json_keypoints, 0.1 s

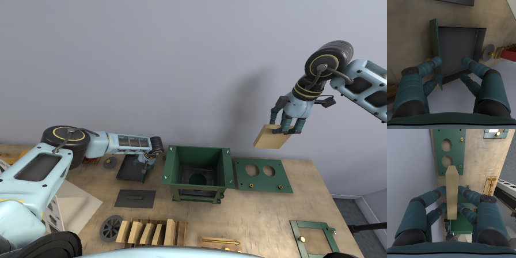R 452 -267 433, 0 0 -100, -100 0 0, 14, tips 19 -14 131, 19 16 131, -19 16 130, -19 -14 130. L 458 305 78, 1 51 -86, 1 86 51, 34, tips 19 25 131, 19 -25 131, -19 -25 131, -19 25 131. Base. Camera 132 4 789, 64 4 -77, 6 -100 0
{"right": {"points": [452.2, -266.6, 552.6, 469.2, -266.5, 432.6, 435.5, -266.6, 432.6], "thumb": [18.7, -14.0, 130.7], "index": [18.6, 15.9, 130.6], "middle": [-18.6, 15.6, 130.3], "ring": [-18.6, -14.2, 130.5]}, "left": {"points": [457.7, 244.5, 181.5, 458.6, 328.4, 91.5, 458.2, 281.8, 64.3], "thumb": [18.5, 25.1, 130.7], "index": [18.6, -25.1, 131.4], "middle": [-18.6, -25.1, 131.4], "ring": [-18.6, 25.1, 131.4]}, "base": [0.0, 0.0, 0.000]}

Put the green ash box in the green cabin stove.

{"right": {"points": [451.9, -266.5, 553.1, 462.2, -266.4, 433.1, 442.2, -266.5, 433.1], "thumb": [18.7, 3.6, 123.4], "index": [18.6, -13.1, 115.5], "middle": [-18.6, -12.9, 114.4], "ring": [-18.6, 12.9, 115.4]}, "left": {"points": [459.0, 239.0, 154.8, 460.0, 323.1, 65.0, 459.5, 276.3, 37.6], "thumb": [18.5, 24.8, 131.0], "index": [18.6, -25.2, 131.5], "middle": [-18.6, -25.2, 131.5], "ring": [-18.6, 25.3, 131.4]}, "base": [-0.2, 0.0, 0.000]}
